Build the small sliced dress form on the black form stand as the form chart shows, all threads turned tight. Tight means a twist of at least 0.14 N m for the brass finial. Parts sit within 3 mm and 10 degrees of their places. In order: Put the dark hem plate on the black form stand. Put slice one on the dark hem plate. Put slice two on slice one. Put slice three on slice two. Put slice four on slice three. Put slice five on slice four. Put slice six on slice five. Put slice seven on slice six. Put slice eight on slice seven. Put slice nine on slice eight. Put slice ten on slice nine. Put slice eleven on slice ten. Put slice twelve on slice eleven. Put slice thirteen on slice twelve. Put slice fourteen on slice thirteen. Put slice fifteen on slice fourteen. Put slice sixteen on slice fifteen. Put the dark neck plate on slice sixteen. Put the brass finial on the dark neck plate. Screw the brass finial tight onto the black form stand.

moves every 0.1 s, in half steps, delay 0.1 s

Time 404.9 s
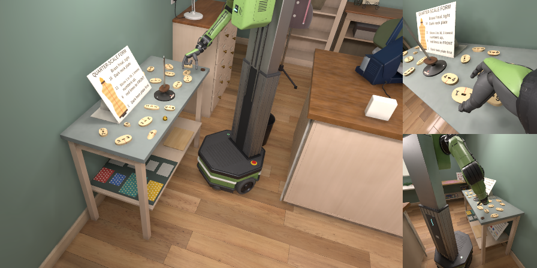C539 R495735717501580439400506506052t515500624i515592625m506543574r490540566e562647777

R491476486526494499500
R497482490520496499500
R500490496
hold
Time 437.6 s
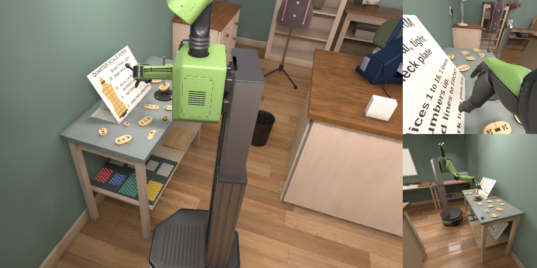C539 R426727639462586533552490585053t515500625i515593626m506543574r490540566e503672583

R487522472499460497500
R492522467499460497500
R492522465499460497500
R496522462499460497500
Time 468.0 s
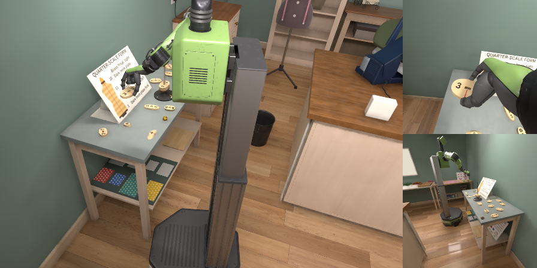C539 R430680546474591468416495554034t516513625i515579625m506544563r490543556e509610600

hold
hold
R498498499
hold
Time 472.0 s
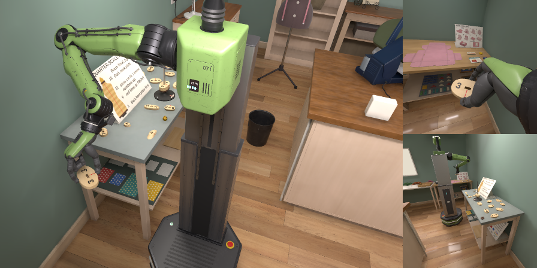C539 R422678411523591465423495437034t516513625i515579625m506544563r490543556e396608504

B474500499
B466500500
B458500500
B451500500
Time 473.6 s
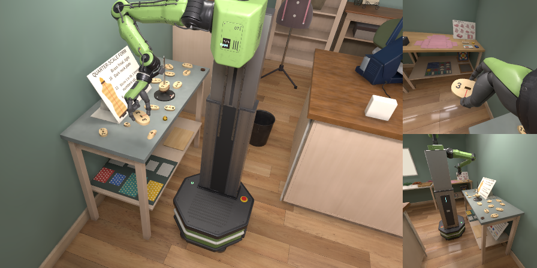C539 R454678500523591465423495437034t516513625i515579625m506544563r490543556e428608595

B446500500
B453500500
B460500500
B467500500
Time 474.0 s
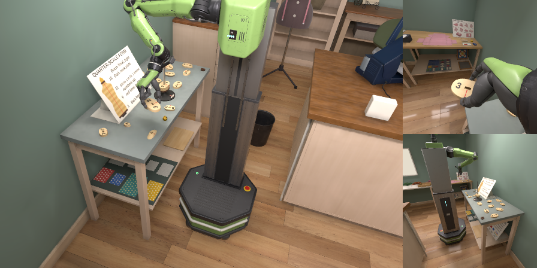C539 R461678521523591465423495436034t516513625i515579625m506544563r490543556e434609614

B476500500
B485500500
hold
hold
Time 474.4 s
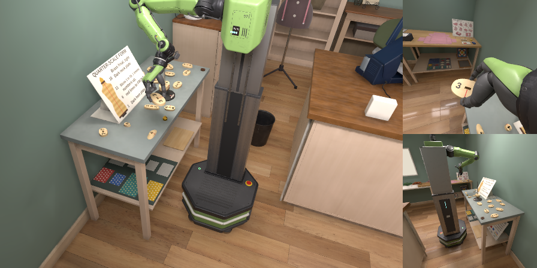C539 R464678530523591465423495436034t516513625i515579625m506544563r490543556e437609621

hold
B499500498
B499500492
B499500483
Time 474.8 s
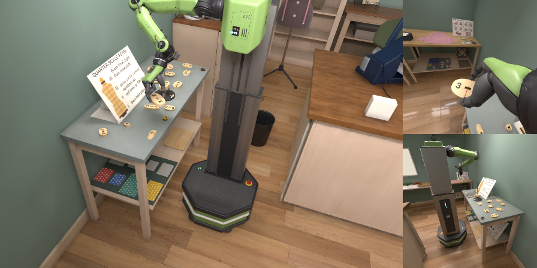C539 R464678529523591465423495437034t516513625i515579625m506544563r490543556e437608622

B500500472
B500500463
B500500455
B500500448
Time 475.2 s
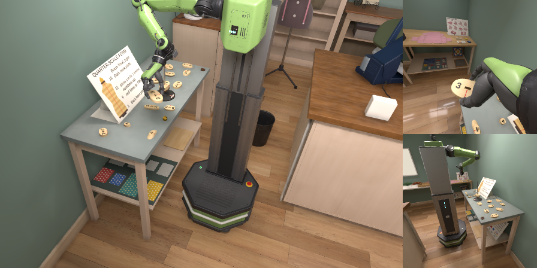C539 R459678537520591464418495443034t516513625i515579625m506544563r490543556e440608633

B500500440
B500500433
B500500427
R500500500500502500500 B500500423
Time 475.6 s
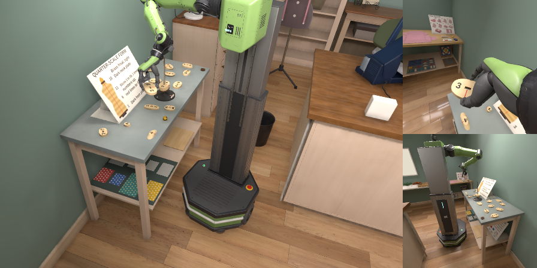C539 R451678556513591461409495459034t516513625i515579625m506544563r490543556e450608655

B500500420
B500500417
R502500501 B500500414
B500500413
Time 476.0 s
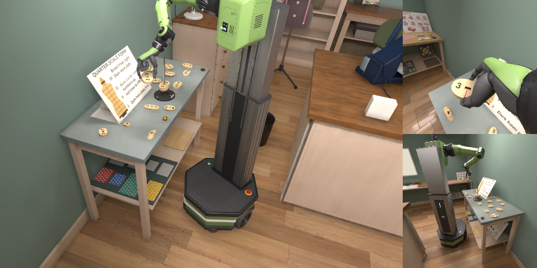C539 R446678583503591458402495482034t516513625i515579625m506544563r490543556e469609679

B500500414
B500500416
B500500418
B500500421
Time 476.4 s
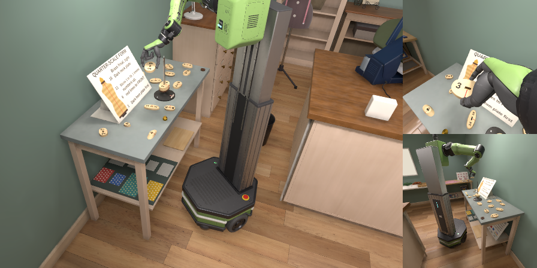C539 R447678611493591459400495506034t516513625i515579625m506544563r490543556e493609699

B500500425
B500500430
Rt500513498i501488499m500501500 B500500437
B500500444
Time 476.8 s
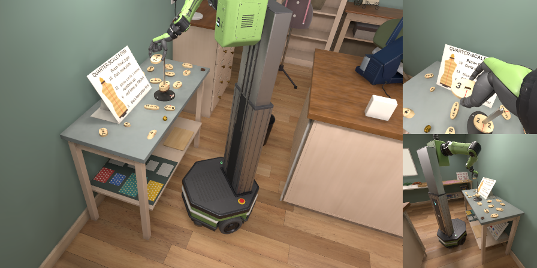C539 R454678635485591461404495527034t516513625i515579625m506545563r490543556e516609711

B500500452
B500500459
B500500468
R499498497 B500500478
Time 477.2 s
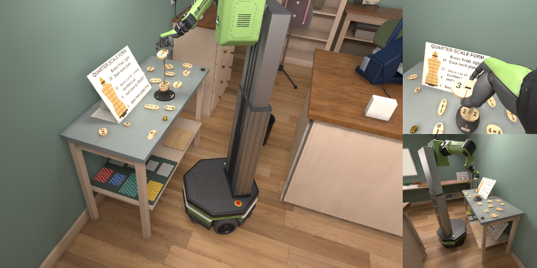C539 R460678648479591464408495540034t516513624i515580625m506545563r490543556e531609715

R499498497500498500500 B500500488
hold
hold
hold
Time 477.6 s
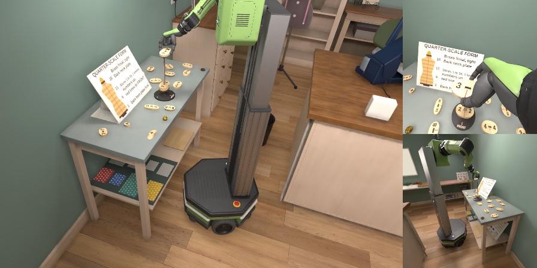C539 R462678651479591464409495542034t516513624i515580625m506545563r490543556e533608716

hold
R488510515503494497500
R476520527504490495500
R478518524504492495500
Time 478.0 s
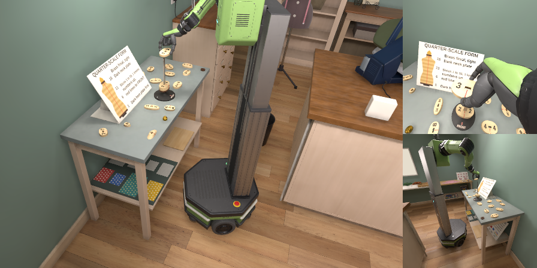C539 R461679653481592465408496540034t516513624i515580625m506545563r490543556e528603716

hold
hold
hold
hold
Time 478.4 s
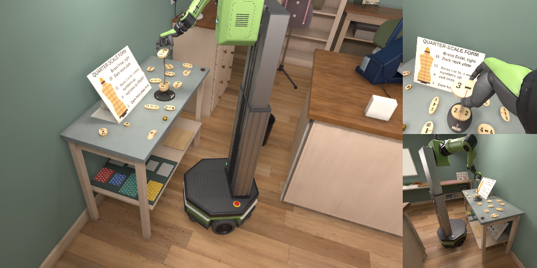C539 R459681655483592465407497537034t516513624i515580625m506545563r490543556e526601716

hold
R496502500500498500500
R496506500498494499500
R497510501498492499500
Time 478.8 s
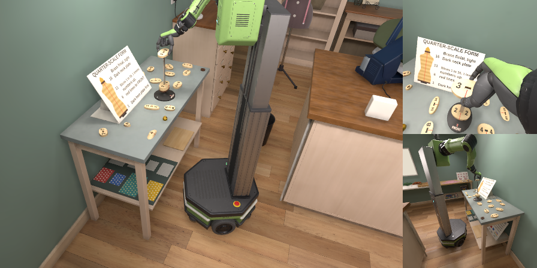C539 R458682655483592465407497537034t516513624i515580625m506545563r490543556e526601716

R499512502496494499500
R500512500494496498500
R499510502494498500500
R500508500496498500500
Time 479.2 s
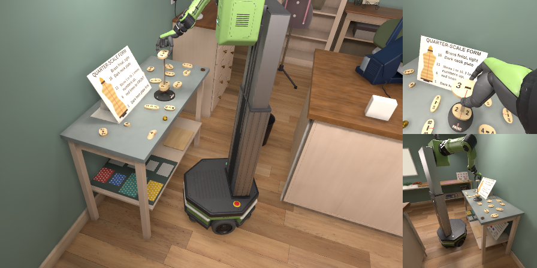C539 R458684656486591462405499533034t516513624i515580625m506545563r490543556e527602716

R500508500496498500500
R502508501496498500500
R499510502495500502500
R499510502493500502500
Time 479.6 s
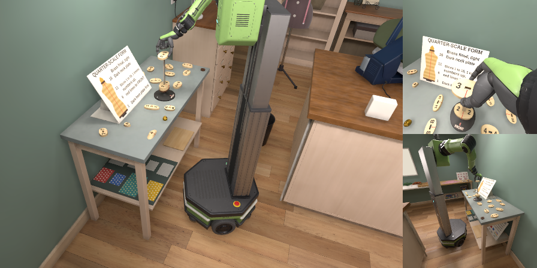C539 R458686656486590459405500532034t516513624i515580625m506545563r490543556e530605716

R499512502495498502500
R499512502495498502500
R500510500496500505500
R500510500496500505500
